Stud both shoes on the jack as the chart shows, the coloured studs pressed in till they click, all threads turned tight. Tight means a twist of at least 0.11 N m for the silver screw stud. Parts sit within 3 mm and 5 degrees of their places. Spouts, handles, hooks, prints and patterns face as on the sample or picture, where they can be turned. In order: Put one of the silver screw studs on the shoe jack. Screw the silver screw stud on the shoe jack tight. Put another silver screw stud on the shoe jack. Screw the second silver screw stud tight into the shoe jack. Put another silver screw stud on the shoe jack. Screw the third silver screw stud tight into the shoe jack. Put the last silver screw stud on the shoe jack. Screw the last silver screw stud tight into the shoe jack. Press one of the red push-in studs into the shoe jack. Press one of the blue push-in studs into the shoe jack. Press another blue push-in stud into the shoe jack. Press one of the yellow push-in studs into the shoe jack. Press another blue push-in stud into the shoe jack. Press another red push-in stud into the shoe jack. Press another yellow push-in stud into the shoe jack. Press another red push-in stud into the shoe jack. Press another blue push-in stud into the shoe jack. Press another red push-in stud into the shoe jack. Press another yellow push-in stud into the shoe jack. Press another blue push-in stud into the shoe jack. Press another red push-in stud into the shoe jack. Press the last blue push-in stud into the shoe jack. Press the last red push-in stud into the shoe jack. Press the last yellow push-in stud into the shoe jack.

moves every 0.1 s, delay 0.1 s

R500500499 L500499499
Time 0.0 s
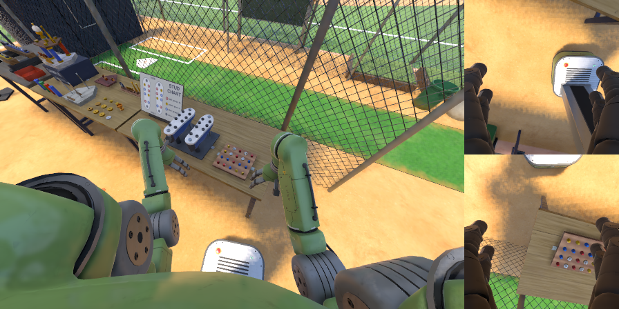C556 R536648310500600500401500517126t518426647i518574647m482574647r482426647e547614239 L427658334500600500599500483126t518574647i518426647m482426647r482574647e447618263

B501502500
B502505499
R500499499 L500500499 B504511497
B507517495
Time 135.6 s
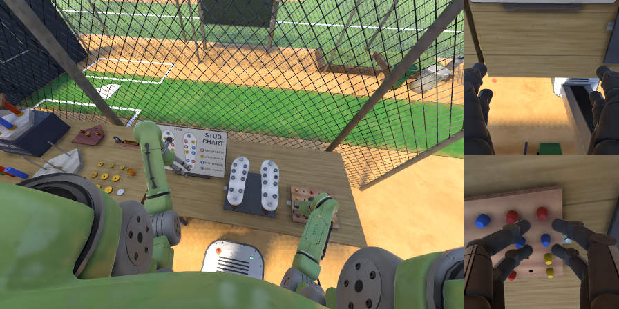C556 R590715302504599516403500525024t518479646i518520646m482520646r482480646e545645227 L427660334500600500599500483126t518574647i518426647m482426647r482574647e447622264

R499515499
R500511500
R500507499
R500502499
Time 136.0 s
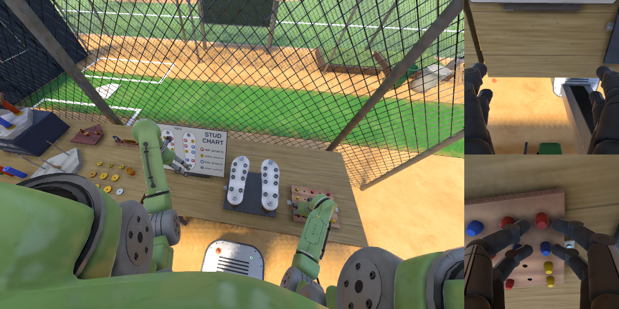C556 R590719302504599516403500525024t518479646i518520646m482520646r482480646e545645228 L427658334500600500599500483126t518574647i518426647m482426647r482574647e447621264

hold
Rt500503500i500498500m500498500r500502500
Rt500505500i500495500m500496500r500504500
hold
Rt500505500i500495500m500496500r500504500
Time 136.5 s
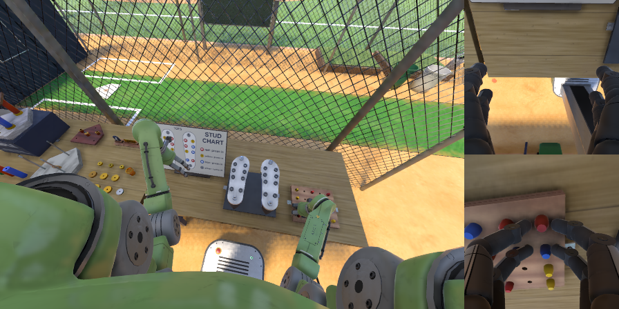C556 R590720302504599516403500525020t518482646i518519646m482519646r482481646e545645228 L427658334500600500599500483126t518574647i518426647m482426647r482574647e447621264

Rt500505500i500495500m500496500r500504500
Rt500499500i500499500m500496500r500504500
Rt500499500i500500499m500496501r500504501
Ri500500499m500496500r500504500
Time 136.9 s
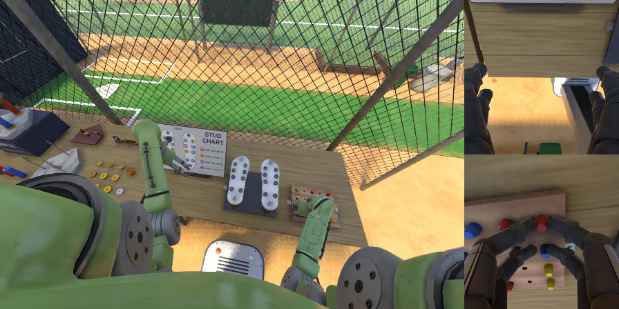C556 R590719302504599516403500525014t518485647i518516647m482514646r482486646e545645228 L427658334500600500599500483126t518574647i518426647m482426647r482574647e447621264

Rm500495500r500505500
Rm500494500r500505500
Rm500495500r500505500
Rm500495500r500505500
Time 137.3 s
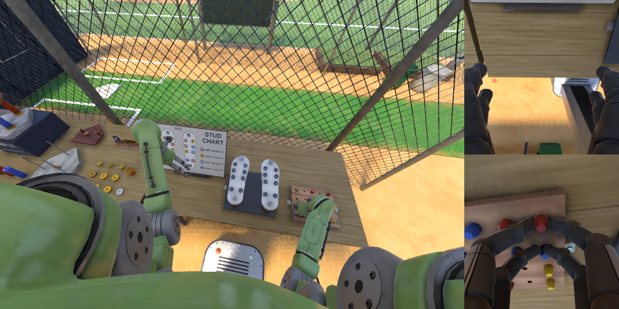C556 R590719302504599516403500525016t518484647i518516646m482508647r482492647e545645228 L427658334500600500599500483126t518574647i518426647m482426647r482574647e447621264

Rt500505499i500495499m500496498r500504498
Rt500505498m500496497
Rt500505498i500494498m500495497r500505497
Ri500494498
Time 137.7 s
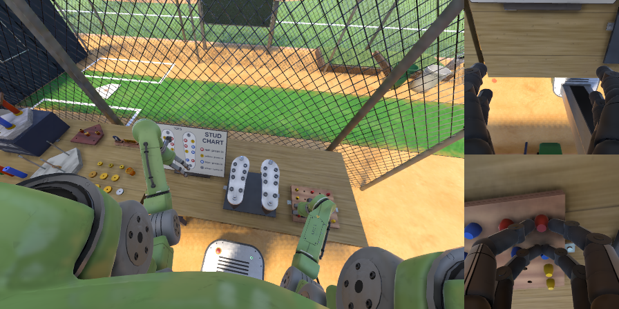C556 R590719302504599516403500525013t518486647i518515647m482506646r482493646e545645228 L427658334500600500599500483126t518574647i518426647m482426647r482574647e447621264

Rt500504499
hold
hold
R500491499
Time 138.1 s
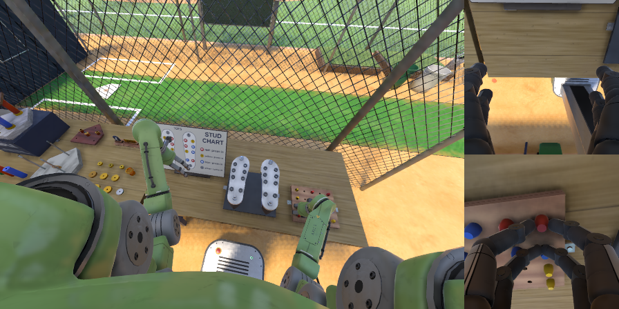C556 R590719302504599516403500525013t518486647i518515646m482506646r482494646e545645228 L427658334500600500599500483126t518574647i518426647m482426647r482574647e447621264

R500482499
R498471499500501500500
R496462500
R491454501
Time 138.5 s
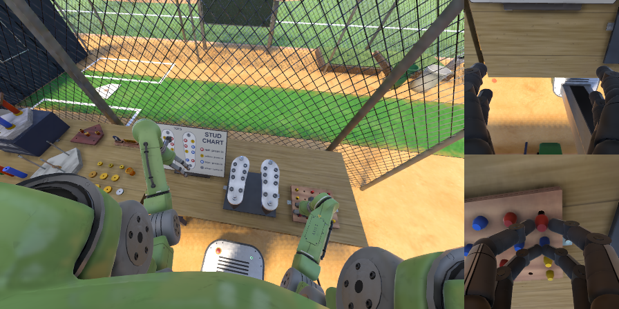C556 R590712302505599517403500526013t518486647i518515646m482506646r482494646e545645227 L427658334500600500599500483126t518574647i518426647m482426647r482574647e447621264

R486450503500501501500
R481450505499501501500
R477451506i500493498m500495498
R472454507r500505498
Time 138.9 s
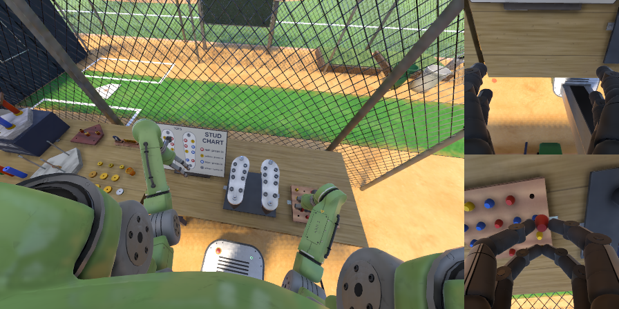C556 R584692303505599516404500527013t518486647i518515646m482506646r482494646e545642226 L427658334500600500599500483126t518574647i518426647m482426647r482574647e447621264

R468458508499501501500
R461464509
R456471511
R452480512500501501500
